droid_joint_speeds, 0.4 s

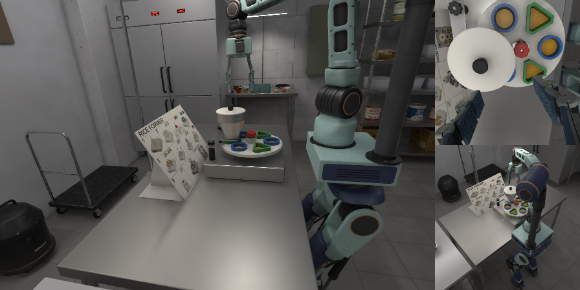R joints -35 1 -57 103 7 82 51, 376 -107 359, -4 14 -99, -97 -26 0, 74. Torso joints 397. Base. Camera 257 839 502, 22 -90 -38, -98 -21 -6

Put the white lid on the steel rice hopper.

[-0.05, -0.47, 0.26, 0.07, -0.33, 0.20, 0.41, 0.35, 0.000, 0.000, 0.000, 0.000]
